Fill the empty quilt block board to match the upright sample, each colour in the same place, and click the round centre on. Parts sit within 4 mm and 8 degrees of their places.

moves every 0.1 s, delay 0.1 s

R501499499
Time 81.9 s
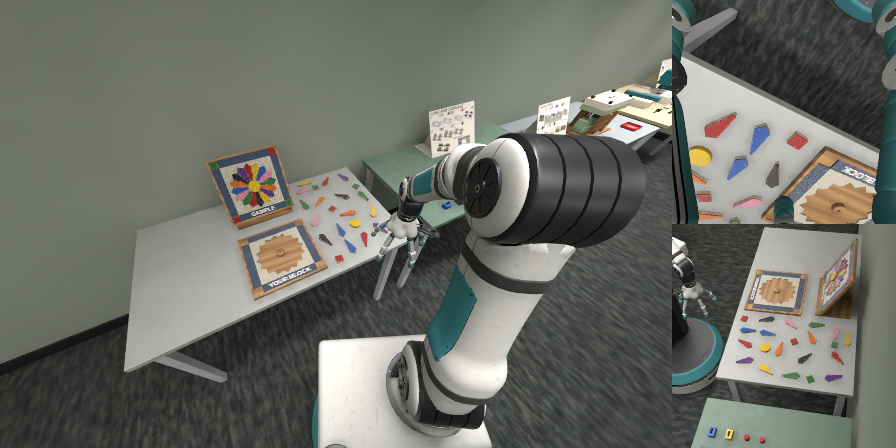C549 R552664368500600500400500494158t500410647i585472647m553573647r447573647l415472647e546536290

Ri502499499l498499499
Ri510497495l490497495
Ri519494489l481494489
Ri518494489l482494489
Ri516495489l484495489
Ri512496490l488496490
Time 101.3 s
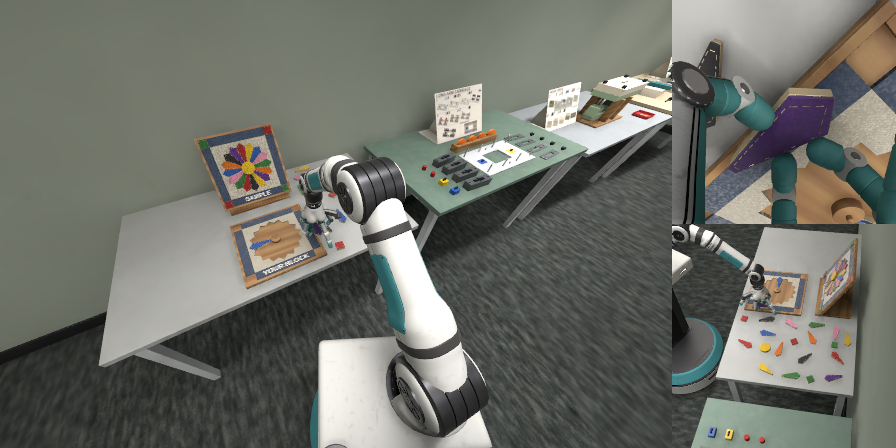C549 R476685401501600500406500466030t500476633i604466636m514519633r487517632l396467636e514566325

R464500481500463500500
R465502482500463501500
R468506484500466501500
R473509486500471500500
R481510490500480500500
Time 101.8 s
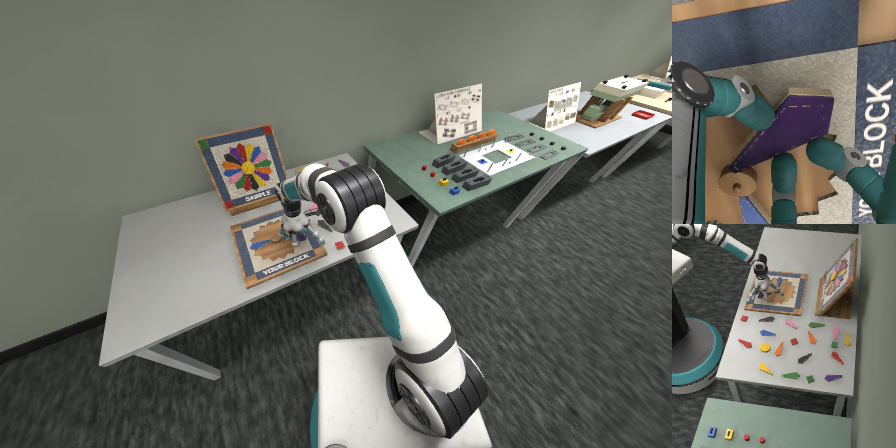C549 R457687392501600500446501416030t500476633i604466636m514519633r487517632l396467636e505567322

R489508493500488500500
R496504496500494501500
R499500498
hold
hold
hold
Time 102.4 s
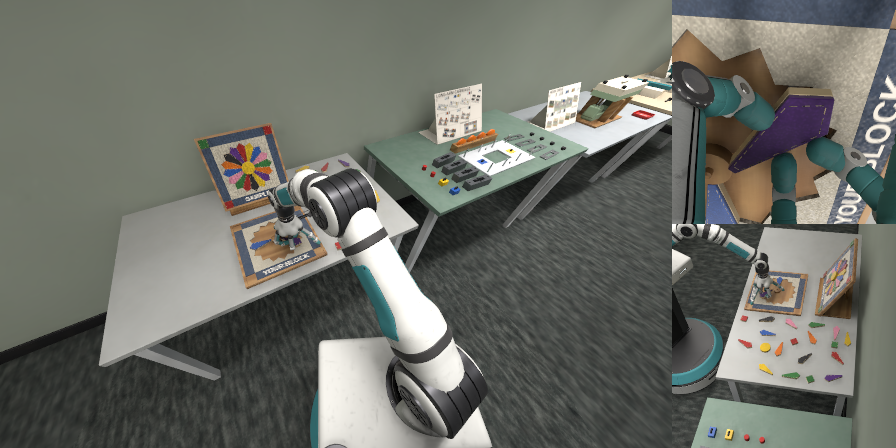C549 R453690390500600500461500408030t500476633i604466636m514519633r487517632l396467636e502570321

hold
hold
R502499499
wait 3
R501502500499502501500
R500506501498503502500
R498507501
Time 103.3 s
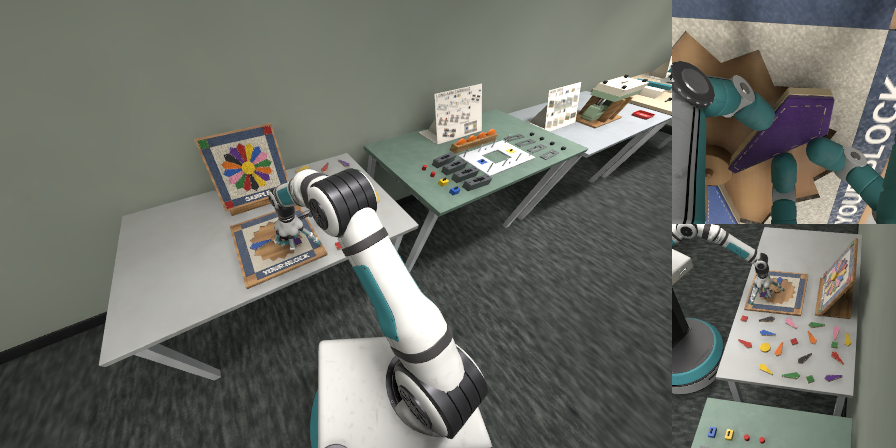C549 R453691390499600499459499409030t500476633i604466636m514519633r487517632l396467636e502571322

R495506501
R493503501
R493501502
hold
hold
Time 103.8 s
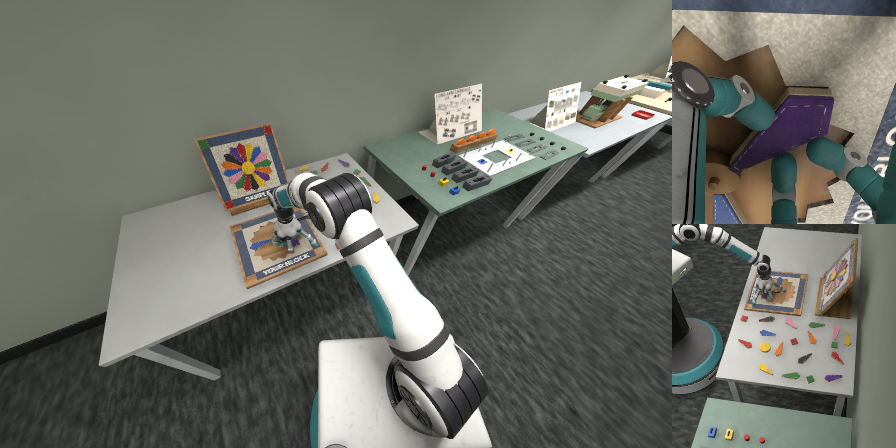C549 R450694391499600498458498409029t500477633i604466636m514518632r487517632l396467636e500574324

R501500499m498499499r501500500
R501502499m499499499
R501503499t500501500m499500500r500501500
Rt500499500m501500500
R501502499m501501500r499501501
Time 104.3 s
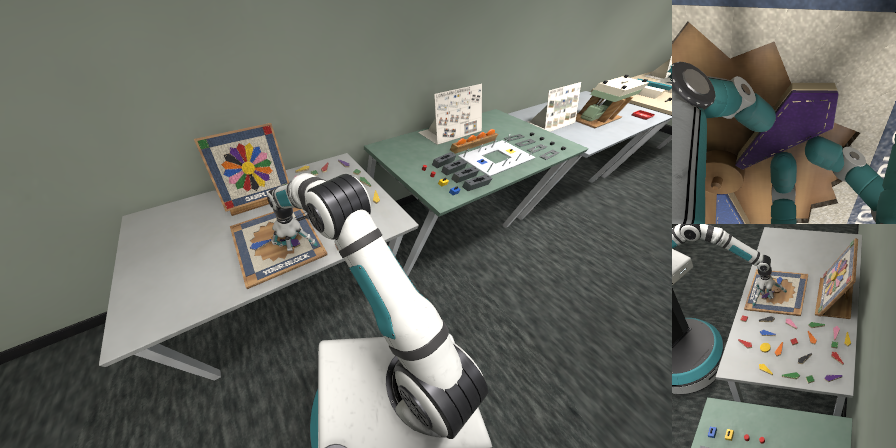C549 R449695391499600498458498409027t500477632i604466636m513518632r488516631l396467636e500574324

Rt500498500m502501500r498501501
Rt500498500m502502500r498502502
R502500499t500496500m503503500r496504502
R502497499r495506503
R501494499r495506503
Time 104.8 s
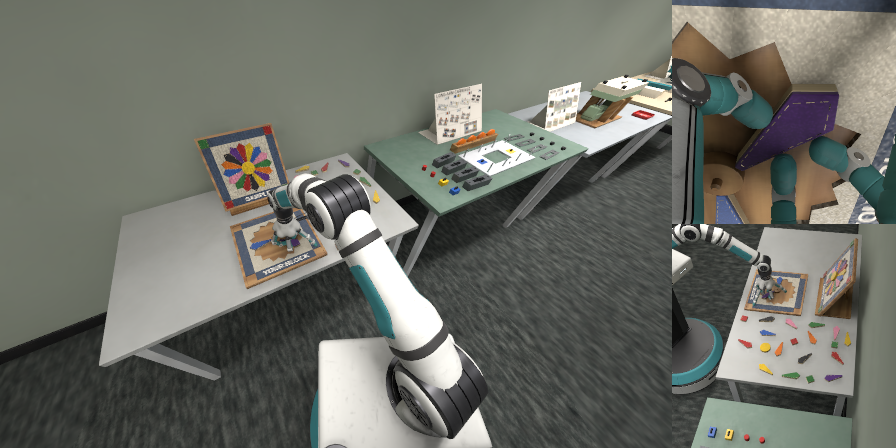C549 R450695391499600498458498409035t500473632i604466636m516521632r486518631l396467636e500574324

Ri502499498l497499498
Ri505498496m500501500l495498496
Ri507498495r500501500l493498495
Rl494498495
Ri504499497
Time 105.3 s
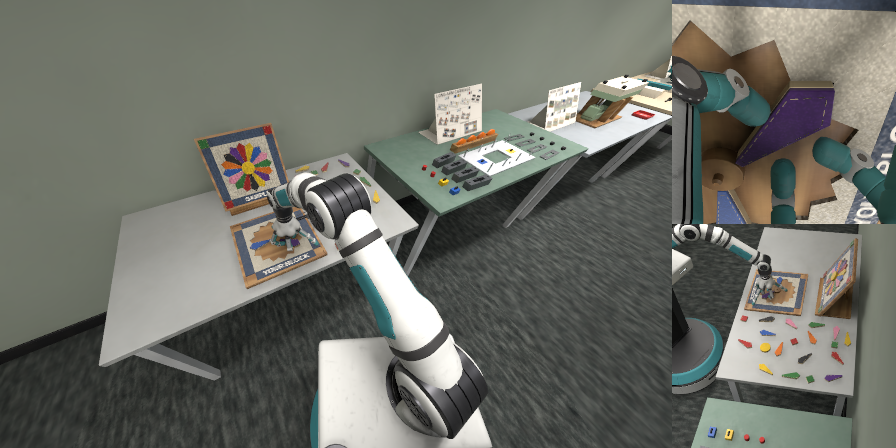C549 R449694391499600498458498409040t500472632i610464632m517522632r483522632l390465632e500574323

R503498498500498497500l498499498
R505499497500496494500t500502500i501500499m499499500r501499500
R503501497t500505500m497497500r503496500
R502502498i501500499
R502501499t500504500m497497500r503496500
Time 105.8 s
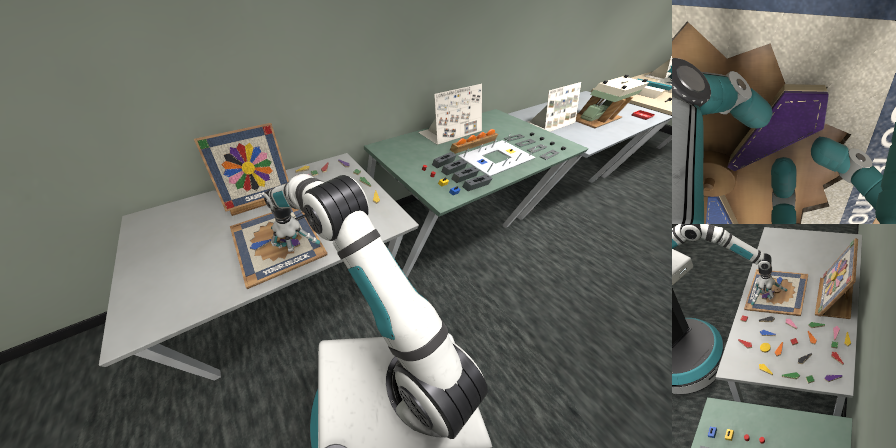C549 R450694391504600498462500408035t500475632i611464631m515521632r485521632l388464630e499575323

Rt500499500i502499498m497496500r503496500
Rr503496500
Rm497496500r500501500
Rm497496500r499501500
Rm497496500
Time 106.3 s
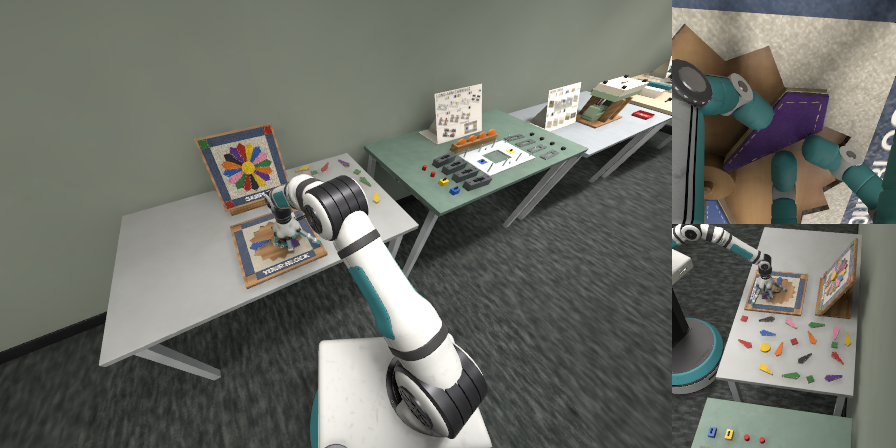C549 R451694391504600498462500408028t500475633i612464630m512516632r488517633l388463630e499575323

Rm497496500r499501500
Rm497496500
Rm497496500
R501500500m497496500
R501500500501500499500m497496500
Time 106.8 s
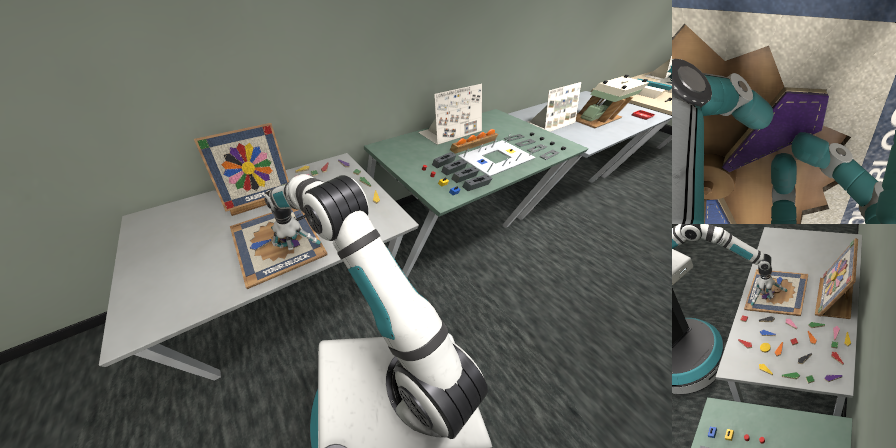C549 R451694391504600498461500408024t500475633i612463630m507510632r487518633l388463630e499575323

R501500500m497496500
R501500499500500500500m498496501
Rm497496502
R501499500t500502500m501501501r501499500
Rt500503499i498500501m501501500r501498499l502501501
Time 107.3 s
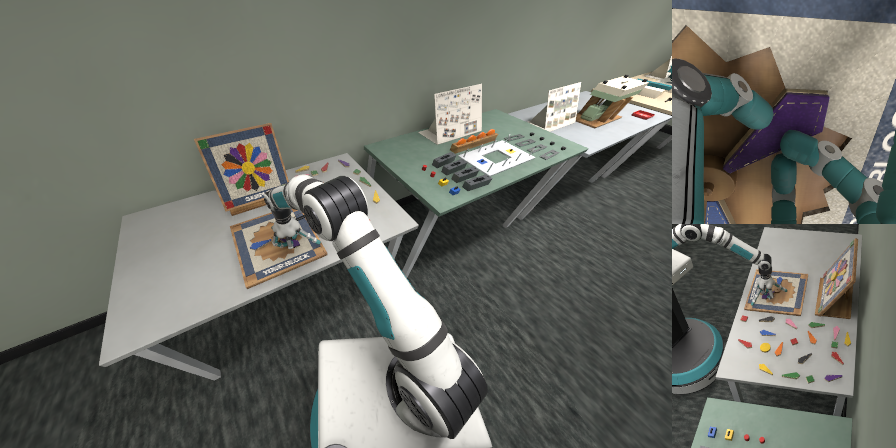C549 R451694391505600499462501408019t500475633i612463630m503504632r487518633l388463630e499575324

Rt500503499i497501503m501501499r502498499l503501503
Rt500502499
R501495499t500501500i501500499m503504501r500500499l499500499
R501491499t500497500i503499497m508511502r498503500l497499497
R501487499t500495500i504499496m512516501r496505500l496499496
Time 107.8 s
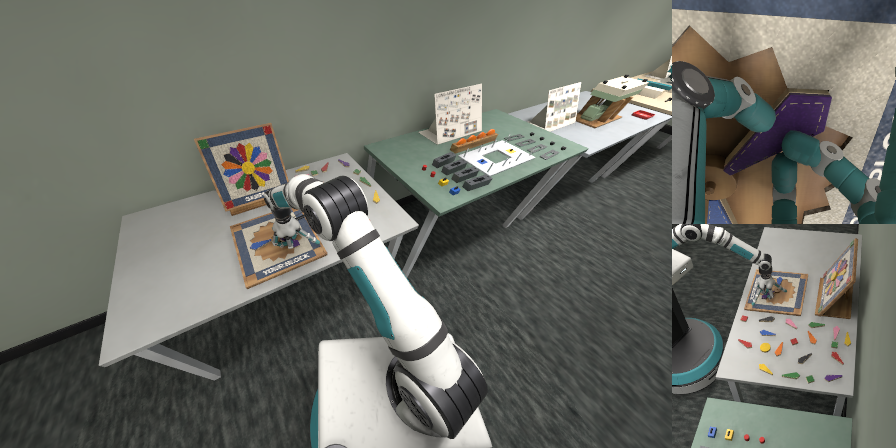C549 R451694391505600499462501408019t500477632i609465633m505506632r488517632l391465633e499575323

R501487499501501501500m510514501r496505501l496499496
R501487499502503502500
R501488499502505502500
R501492500501504502500
R501496500501502501500m501501500
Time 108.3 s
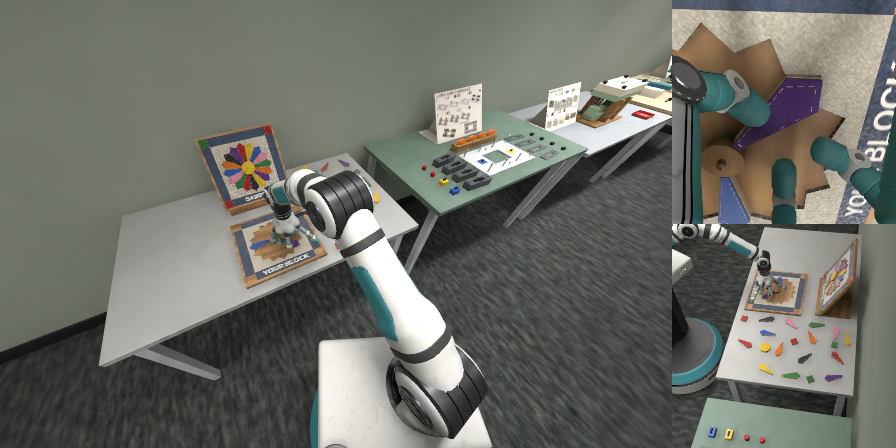C549 R451688391502600501457502410039t500472632i609465632m516522633r484522633l391465633e501571321

hold
hold
hold
R507497499500503500500t500497501m502503500r498503500
R515494499500507501500
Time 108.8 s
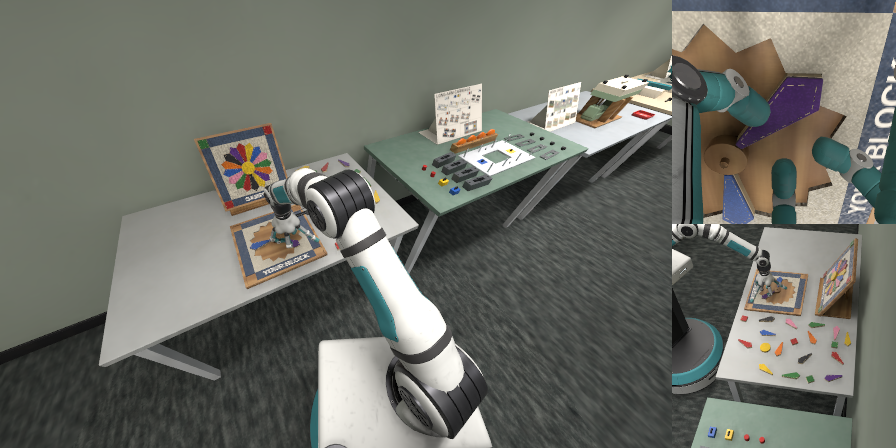C549 R451688391502600501456502410040t500472632i609465632m517522633r484523633l391465633e501570321

R529493498500512501500t500497500
R541493498500516501500
R552496498500521500500
R558498498500524500500
R560500498500525501500
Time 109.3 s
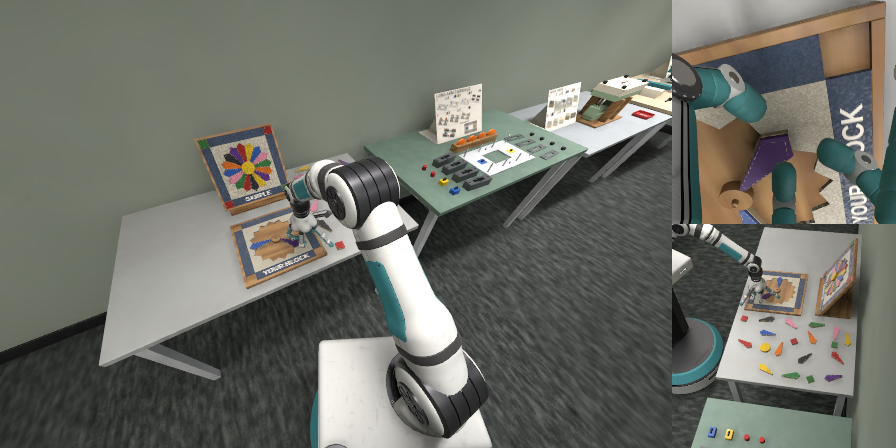C549 R470685391501600501432501427046t500469632i609465632m518525633r482525633l391465633e510562320

R559501498500525501500
R554506498500523500500
R547510498499520500500
R533510498499514500500
R521508499500508500500
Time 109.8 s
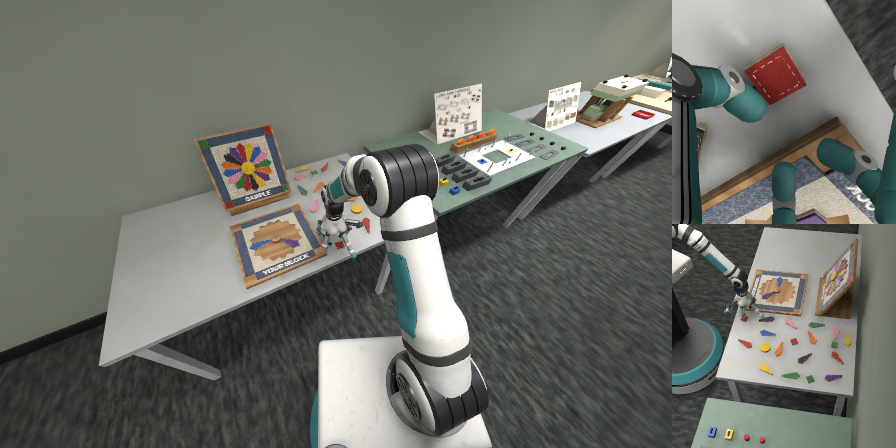C549 R499689390499600500407499462046t500469632i609465632m518525633r482525633l391465633e524556320

R510504498
R504500499500501499500
hold
hold
R500507499
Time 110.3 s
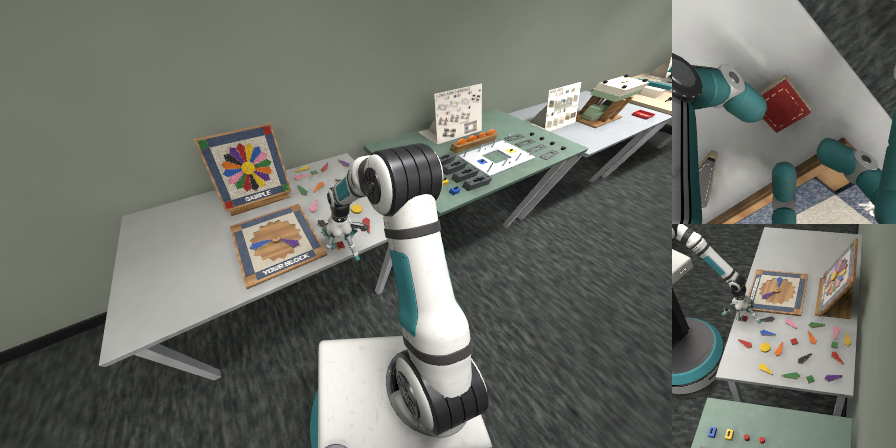C549 R501690390500600500406500465046t500469632i609465632m518525633r482525633l391465633e525556321

R500515499501499501500
R501518500
R501516500t500501500m499498500r501499500
R501511499t500504500m497496500r503496500
R501507498m497496500
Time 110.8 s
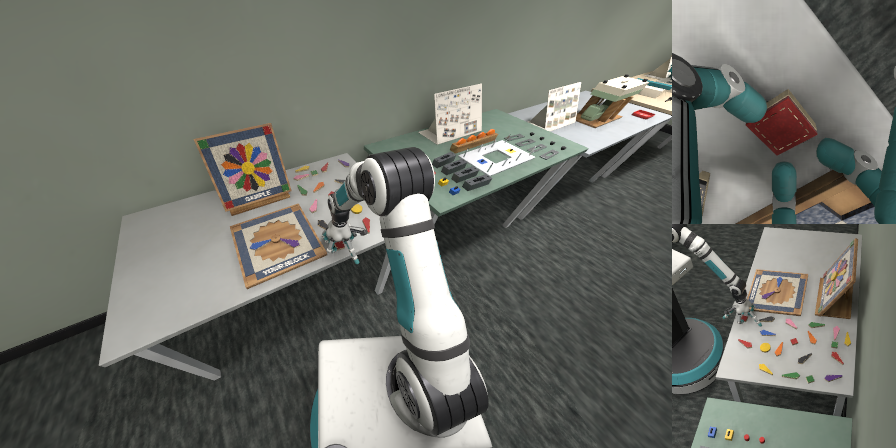C549 R501698390500600500407500464045t500469632i609465632m518525633r482525633l391465633e524560324

R501503499m497496500r503496500
Rt500503500m497496500r503496500
Rt500501500m497496500r503496500
Rt500502499i503499497m499499499r500499499
Ri501499499l499499499
Ri500499500l500499500
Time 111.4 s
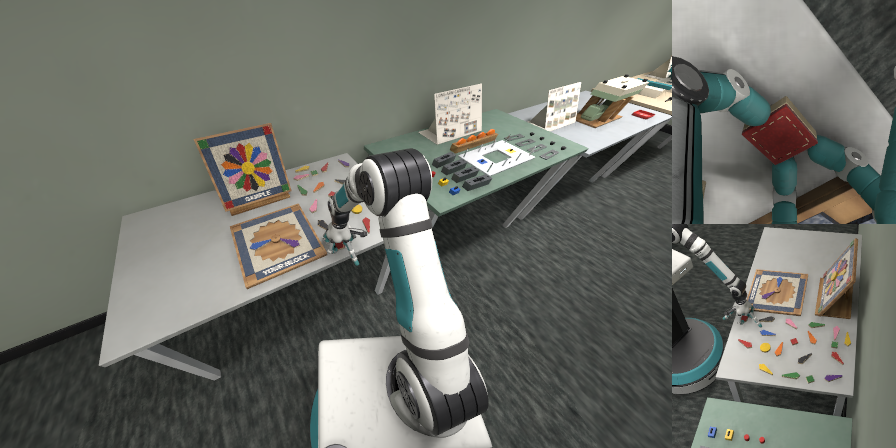C549 R501700390500600501407500464035t500472633i609465632m514520634r486520633l391465633e523561325

R501498499i499500500m500499499r500499499l501500500
R501494499i499501501l501500501
R500489499
R496481497500502500500i496502503l503501503
R489474494500506500500i497501502l501501501
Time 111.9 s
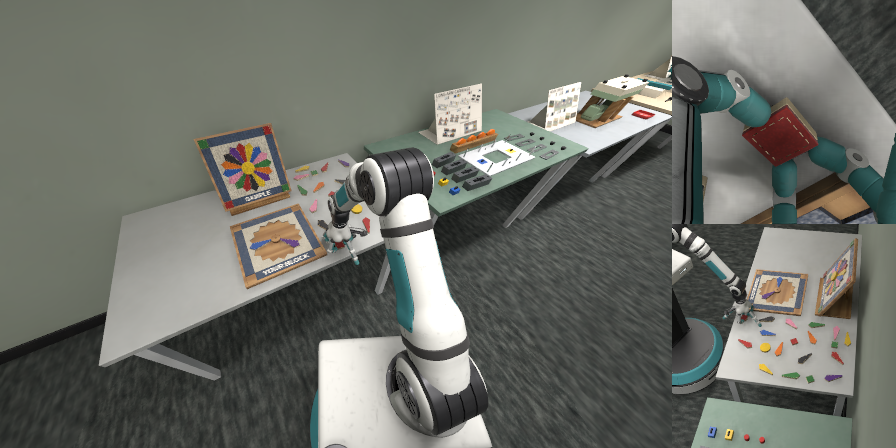C549 R501698390500600501407500464036t500473632i609465633m514521633r485521632l391464633e524560324

R479471489501511500500
R468473485502516500500i498500501m501498499
R460483481502521500500
R455494479501523500500
R453499477501524500500
